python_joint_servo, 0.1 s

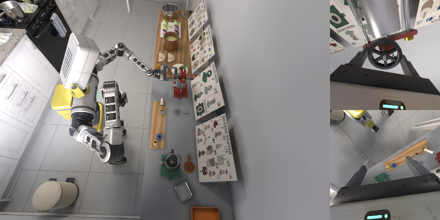R joints 121 40 -76 124 -50 103 -58, 260 -120 380, 0 1 -100, 50 87 1, 110. L joints 80 52 -104 92 -36 -38 95, 661 246 235, 99 -16 -1, 15 85 50, 87. Torso joints 471. Base. Camera 436 -575 1161, 9 47 -88, 99 -14 3
right.servo_j([2.111, 0.699, -1.318, 2.165, -0.876, 1.791, -1.017])
right.gripper.move(0.110)
left.servo_j([1.394, 0.906, -1.809, 1.607, -0.626, -0.668, 1.656])
left.gripper.move(0.087)
torso.move(0.471)
base.move(0.000, 0.000, 0.000)

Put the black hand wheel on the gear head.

right.servo_j([2.109, 0.700, -1.319, 2.164, -0.878, 1.791, -1.019])
left.servo_j([1.392, 0.892, -1.804, 1.585, -0.627, -0.661, 1.660])
left.gripper.move(0.077)
